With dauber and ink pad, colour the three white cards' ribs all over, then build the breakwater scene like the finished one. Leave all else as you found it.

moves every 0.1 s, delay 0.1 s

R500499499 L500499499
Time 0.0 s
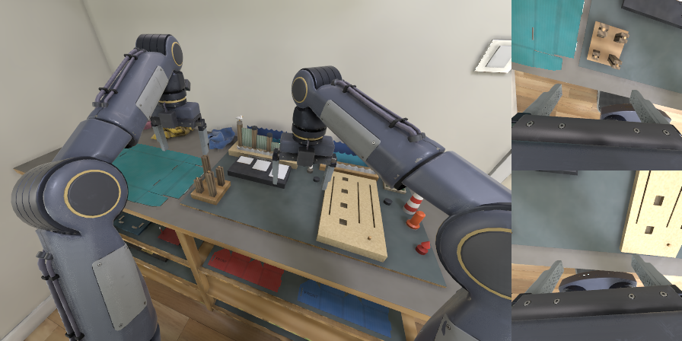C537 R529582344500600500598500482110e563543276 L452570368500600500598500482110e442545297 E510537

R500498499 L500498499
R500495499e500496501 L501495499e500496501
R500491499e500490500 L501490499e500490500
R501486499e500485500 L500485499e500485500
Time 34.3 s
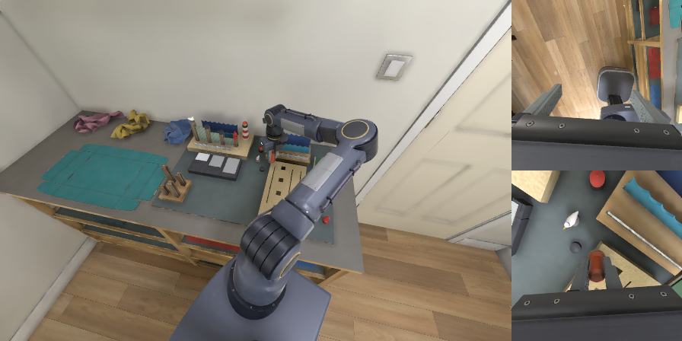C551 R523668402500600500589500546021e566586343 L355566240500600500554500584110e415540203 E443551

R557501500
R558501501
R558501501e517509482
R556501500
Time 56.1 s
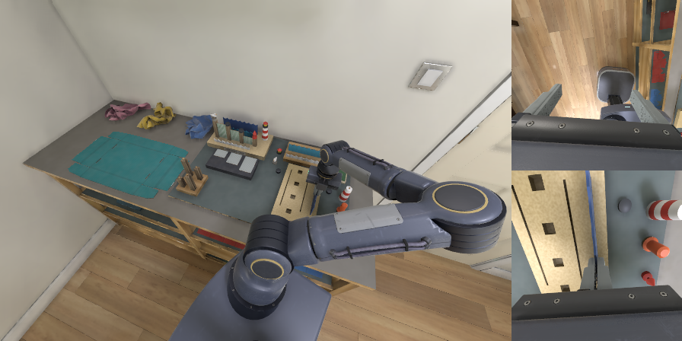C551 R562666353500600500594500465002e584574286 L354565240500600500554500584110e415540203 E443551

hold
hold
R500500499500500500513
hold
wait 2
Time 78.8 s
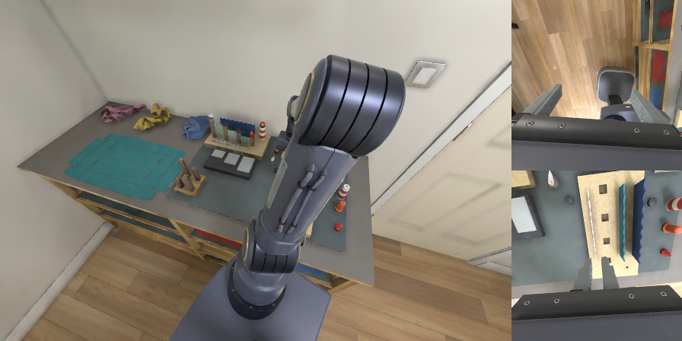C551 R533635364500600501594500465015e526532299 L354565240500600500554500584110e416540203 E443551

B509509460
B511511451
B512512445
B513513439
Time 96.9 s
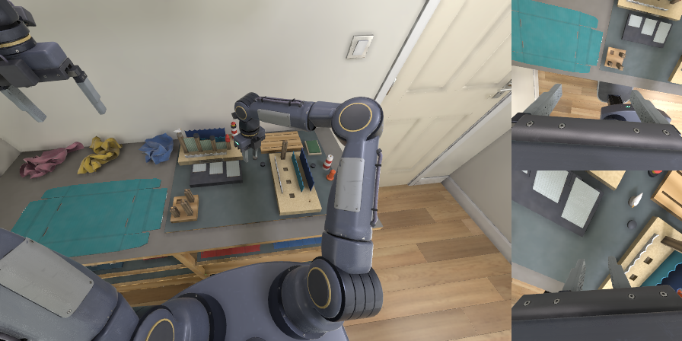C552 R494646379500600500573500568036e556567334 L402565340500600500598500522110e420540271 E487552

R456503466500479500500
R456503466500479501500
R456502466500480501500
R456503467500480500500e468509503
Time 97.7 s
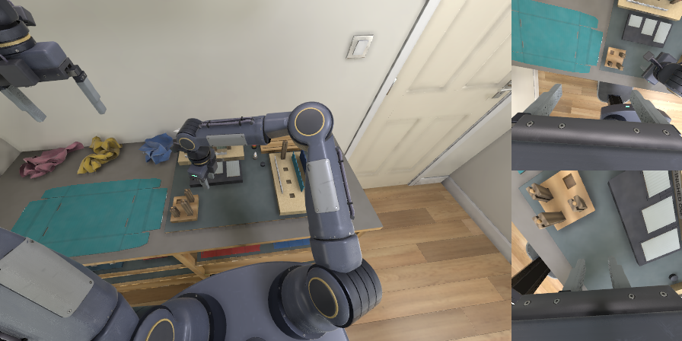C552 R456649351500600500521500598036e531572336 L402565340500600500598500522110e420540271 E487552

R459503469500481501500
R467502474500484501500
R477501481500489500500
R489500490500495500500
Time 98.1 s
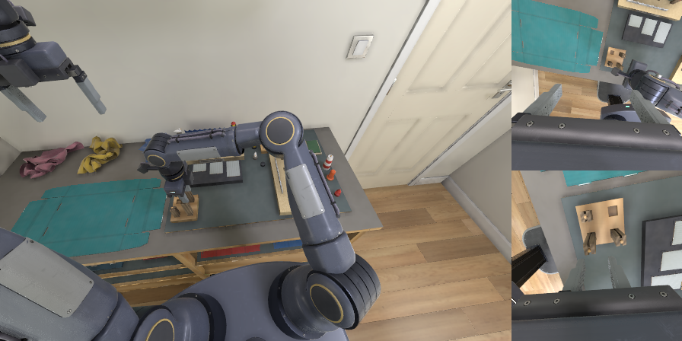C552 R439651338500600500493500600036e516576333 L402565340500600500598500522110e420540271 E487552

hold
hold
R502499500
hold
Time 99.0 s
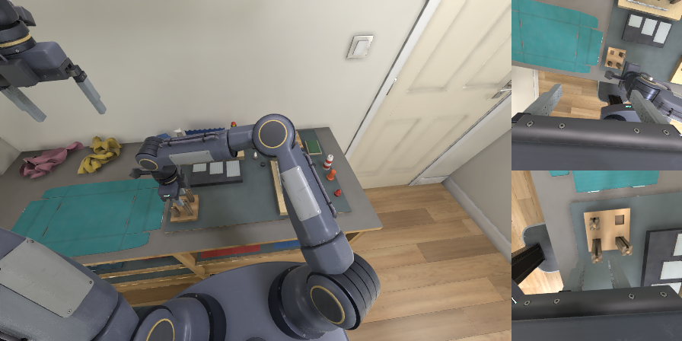C552 R436651336500600500488500599036e513576333 L402565340500600500598500522110e420540271 E487552

hold
R501505499
R501512499e500509505
R502517500
R502519500
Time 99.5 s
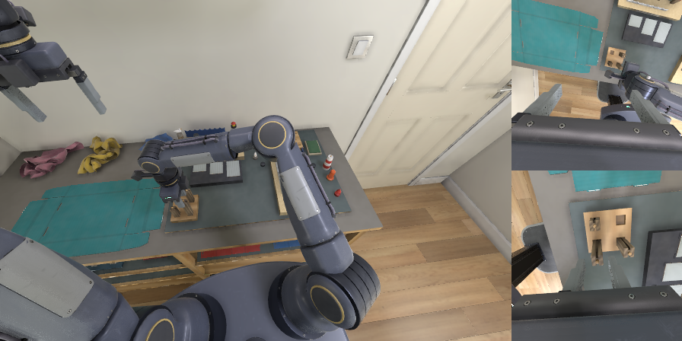C552 R436654336500600500488500599036e513578333 L402566340500600500598500522110e420540271 E487552

R502518499
R501514499500500500464
R501507499
hold
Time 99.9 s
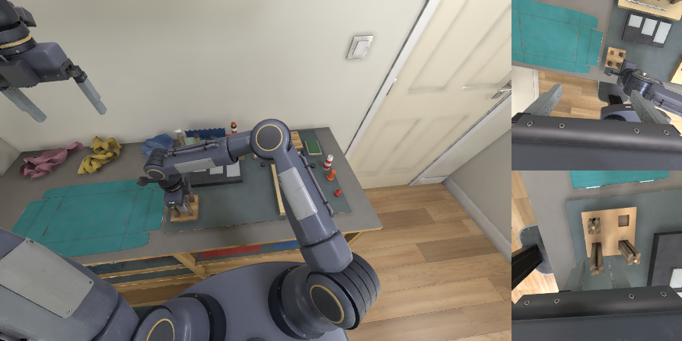C552 R436661336501600500488500599036e512581335 L402566340500600500598500522110e420540271 E487552

hold
hold
hold
R501498500
R501490500
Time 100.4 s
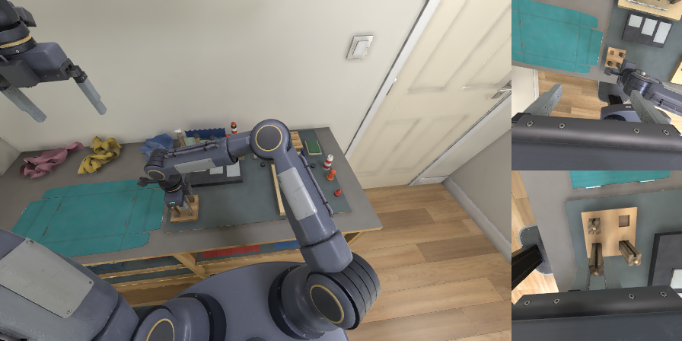C552 R436662336500600500488500599019e512581335 L402566340500600500598500522110e420540271 E487552

R502480500
R509475503500503501500
R517475508500507500500
R531482515500514500500
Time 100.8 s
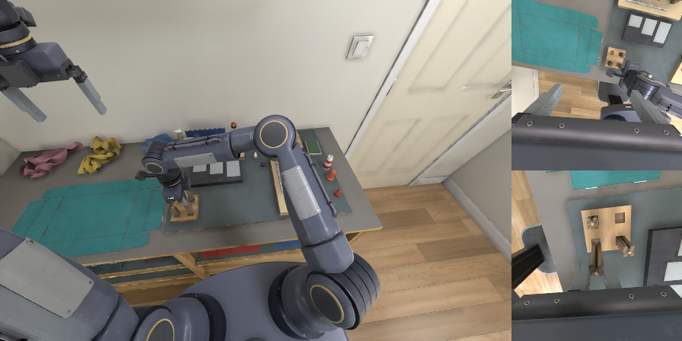C552 R438654337500600500491500600019e514578334 L402566340500600500598500522110e420540271 E487552

R542490521500519500500e538487506
R549496524500521500500e542490507
R549498525500522500500e541490504
R548498524500522499500e538490501
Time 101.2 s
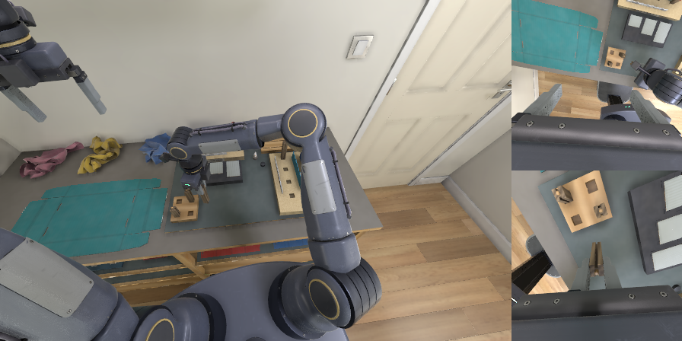C552 R455650346500600500518500598019e528572336 L402565340500600500598500522110e420540271 E487552

R549498525500522499500
R548498524500521500500
R548499524500521500500
R547498524500521500500
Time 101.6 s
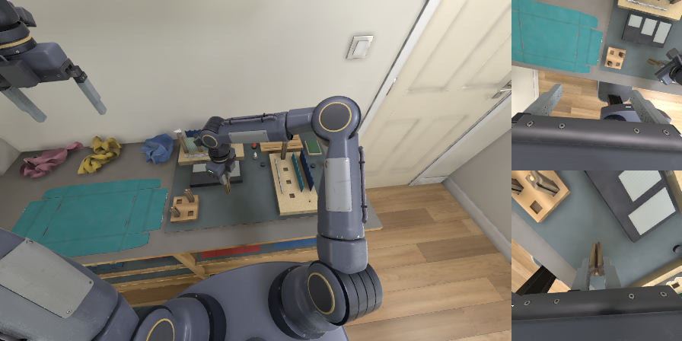C552 R475650357500600500548500588019e545567335 L402566340500600500598500522110e420540271 E487552

R548498524500522499500e531496494
R548498524500522499500
R548499524500521500500
R548498525500522500500
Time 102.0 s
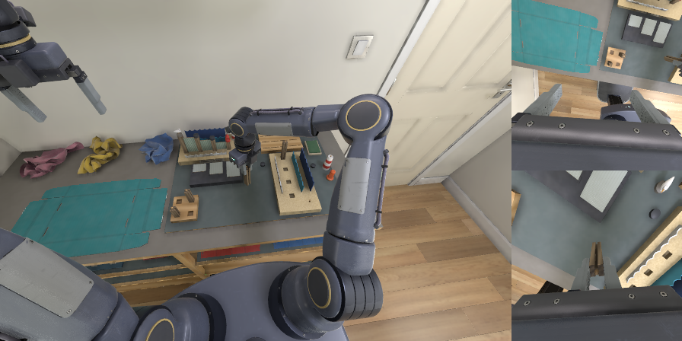C552 R495649367500600500573500568019e558564332 L402566340500600500598500522110e420540271 E487552

R547498524500521500500
R547498524500521499500
R547499524500521499500e519503495
R548499525500522500500
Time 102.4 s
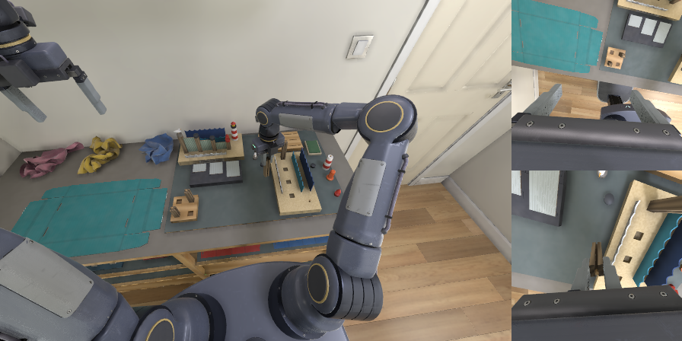C552 R515649378501600499591500542019e567563328 L402565340500600500598500522110e420540271 E487552

R547500524501521500500
R539504519501518500500
R531509515500514499500
R518514509500508499500
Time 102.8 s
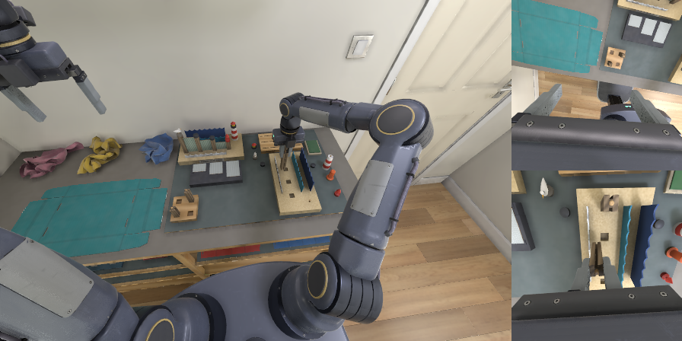C552 R533650387500600499599500515019e574564326 L402565340500600500598500522110e420540271 E487552

R508516504500504500500
R502510500
R500503499
hold
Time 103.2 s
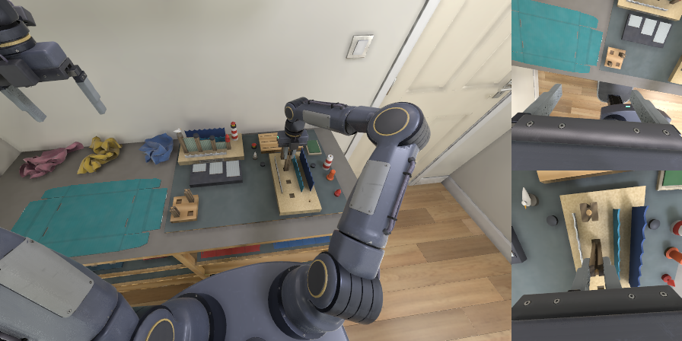C552 R536655389500600499600500509019e575567328 L402565340500600500598500522110e420540271 E487552

hold
hold
hold
R499499498
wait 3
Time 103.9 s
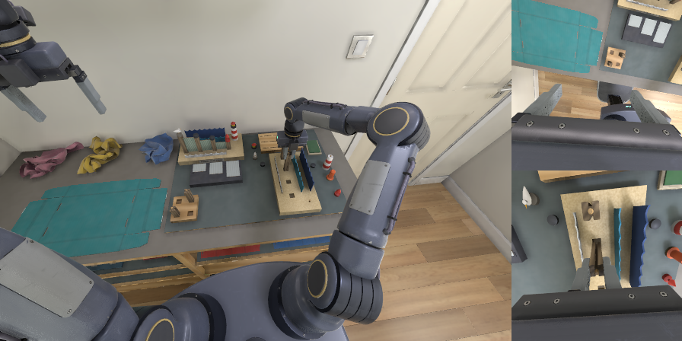C552 R536655389500600499600500509019e575567328 L402565340500600500598500522110e420540271 E487552

R500500500
R500501502
R500502503
R500503502501500500500
R500504500
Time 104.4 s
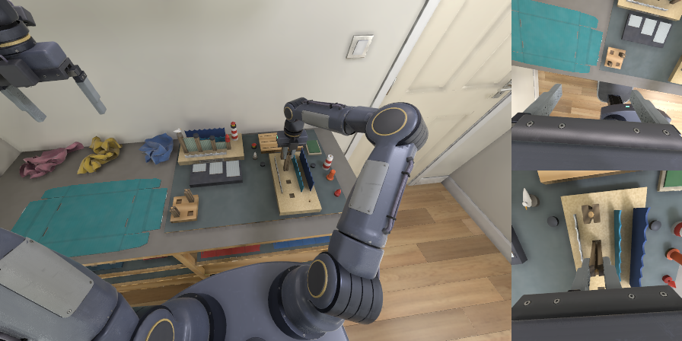C552 R536656390500600499600500509019e574568329 L402565340500600500598500522110e420540271 E487552

R500504499
R500504499
R500504499
R500504499
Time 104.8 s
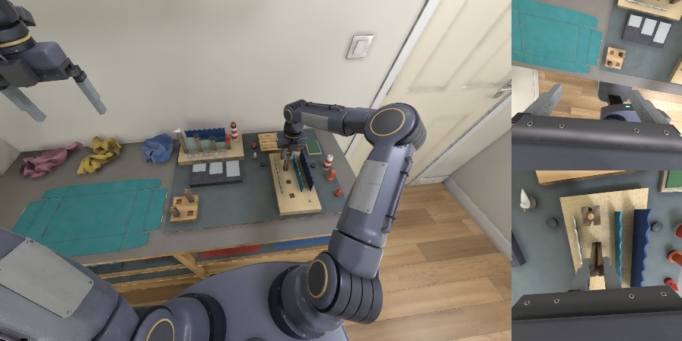C552 R536658391500600500600500509019e574568329 L402565340500600500598500522110e420540271 E487552

R500504499
R500503499
hold
hold
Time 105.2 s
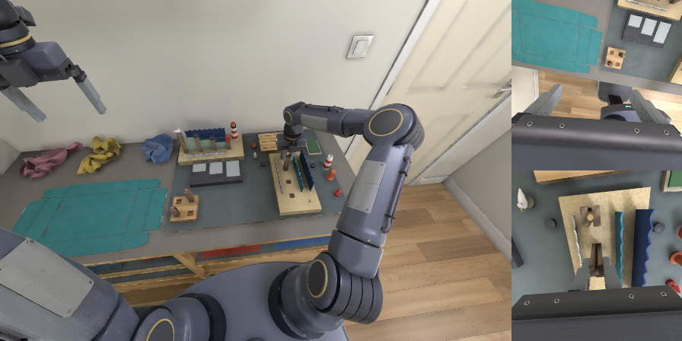C552 R536660391500600500600500509019e574569330 L402565340500600500598500522110e420540271 E487552

hold
R500499499500500500513
hold
hold
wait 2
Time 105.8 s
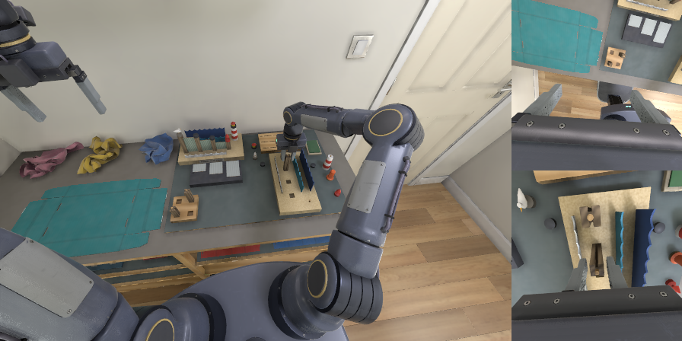C552 R536660391500600500600500509032e574569330 L402565340500600500598500522110e420540271 E487552

hold
R500494499
R500484499e502497497
R499473498
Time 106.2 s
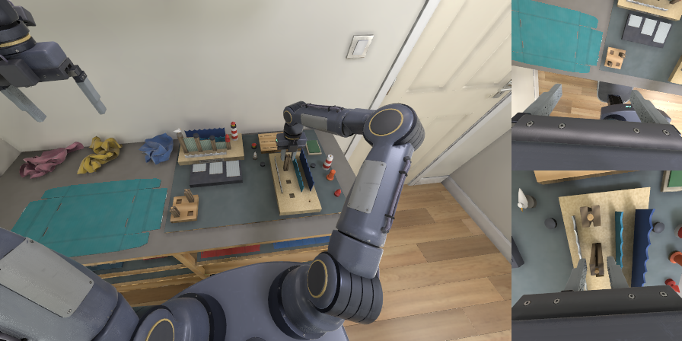C552 R536658390500600500600500509032e574569330 L402565340500600500598500522110e420540271 E487552

R497467497500499500500
R486471494500494500504
R471482488500487500500
R458493483500481500500
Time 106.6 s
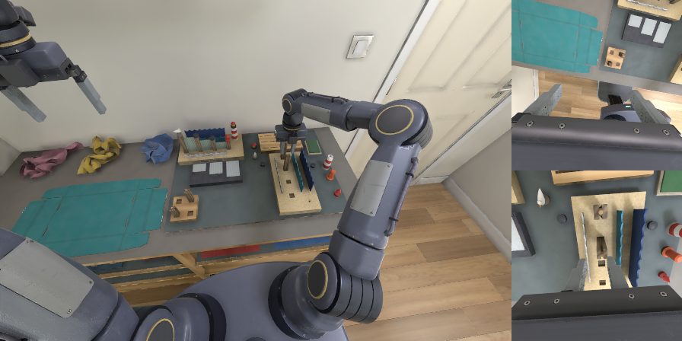C552 R532647389500600500599500515032e574564327 L402565340500600500598500522110e420540271 E487552

R451500480500478500500e484503509
R448504479500477500500
R448506478500476500500
R448506479500477501500
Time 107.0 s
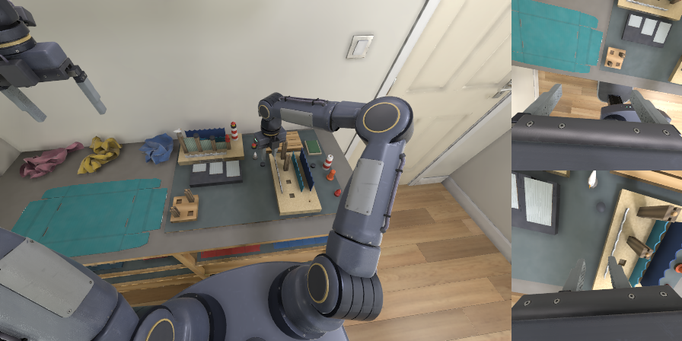C552 R511647381500600500589500545036e567564329 L402565340500600500598500522110e420540271 E487552

R449506479500477501500
R449505479500477500500e471511513
R449505479500477500500e469513513
R449506479500477500500e467513511
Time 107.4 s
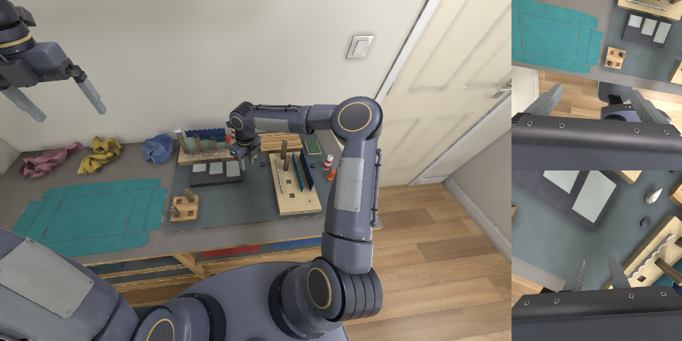C552 R490650373500600500569500573036e556567334 L402565340500600500598500522110e420540271 E487552

R449506479500477500500e464513509
R449505479500477501500e462513507
R448505479500476501500e460514505
R448505479500476501500e458516503
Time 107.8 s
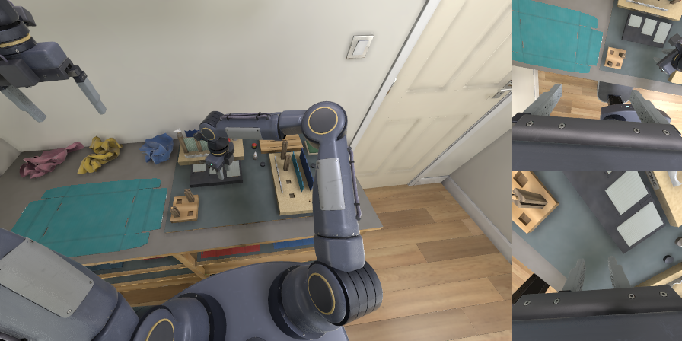C552 R465653363500600499536500593036e537574338 L402565340500600500598500522110e420540271 E487552

R450505479501477500500e457516500
R449505478501477500500e456517497
R449505479500477501500e455518494
R458505483500481501500e461517493
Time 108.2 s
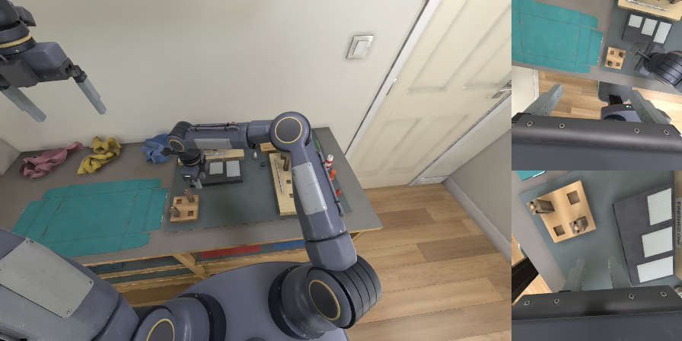C552 R446655355500600500507500600036e523579338 L402565340500600500598500522110e420540271 E487552

R469503487500486500500e471513493
R483501492501492500500
R493500496501496501500
hold
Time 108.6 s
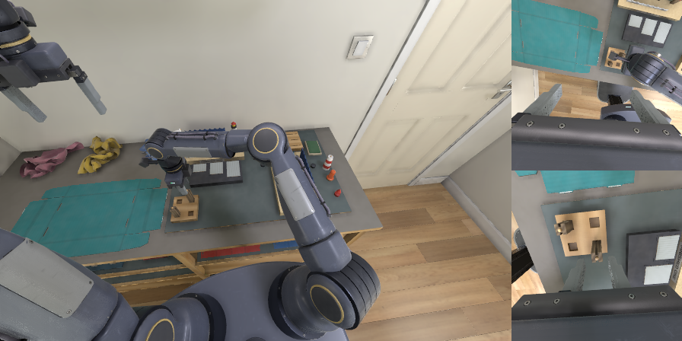C552 R434657351501600500489500599036e510584335 L402566340500600500598500522110e420540271 E487552

hold
R501499499
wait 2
R502499500
hold
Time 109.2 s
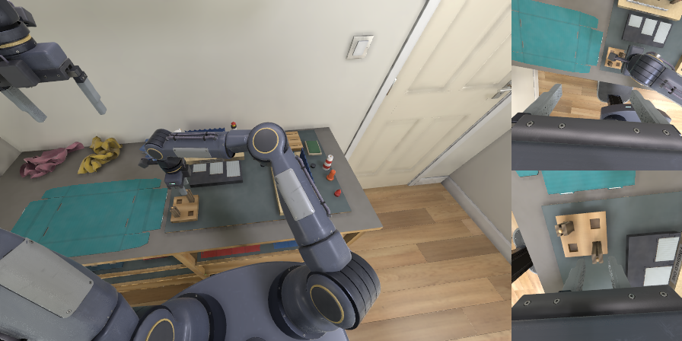C552 R434657351500600500488500599036e510584335 L402566340500600500598500522110e420540271 E487552

hold
hold
R501505499
R501512499
R502518499
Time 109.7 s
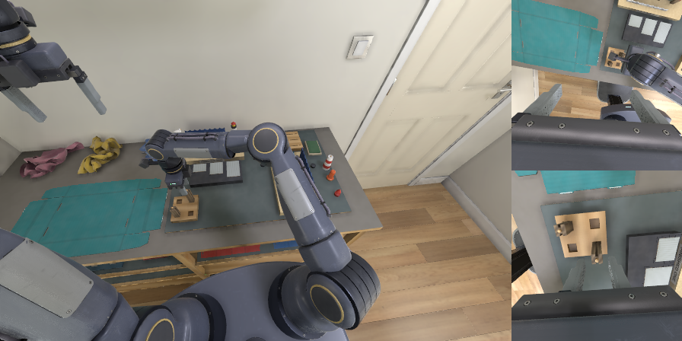C552 R434658351500600500488500599036e510584335 L402566340500600500598500522110e420540271 E487552

R502519499
R501518499
R501514499500500500464
R501507500
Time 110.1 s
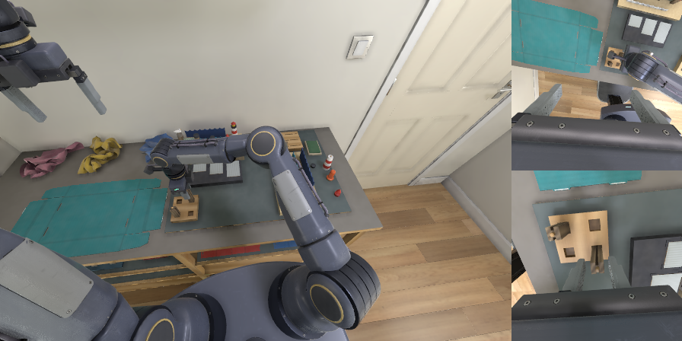C552 R434666351500600500488500599036e509588336 L402566340500600500598500522110e420540271 E487552

hold
hold
hold
hold
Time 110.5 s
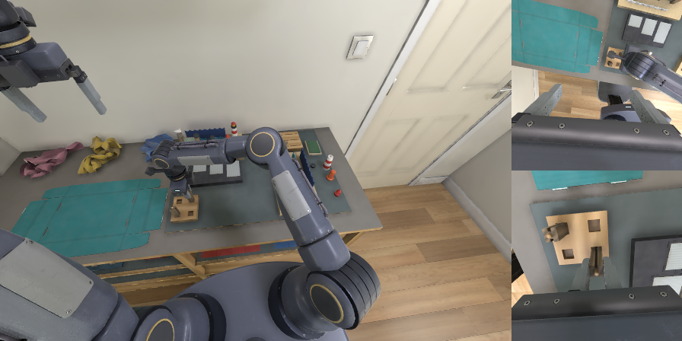C552 R434667351500600500488500599019e509589336 L402566340500600500598500522110e420540271 E487552

R501497499
R501489499
R502479499500501500500
R510474501500504500500
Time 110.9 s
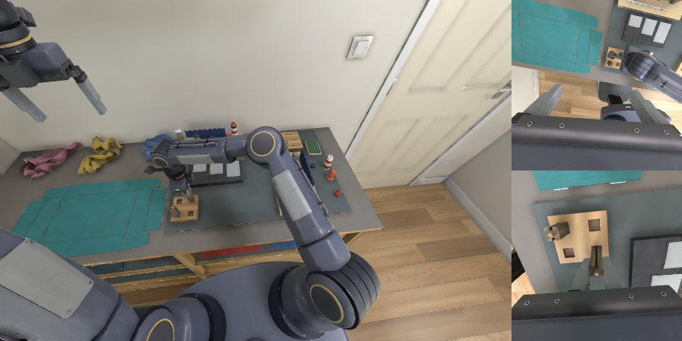C552 R435663351500600500489500599019e510587336 L402566340500600500598500522110e420540271 E487552

R520475503500508500500e520486503
R536482507500515500500
R548491509499521500500
R556495510499524500500
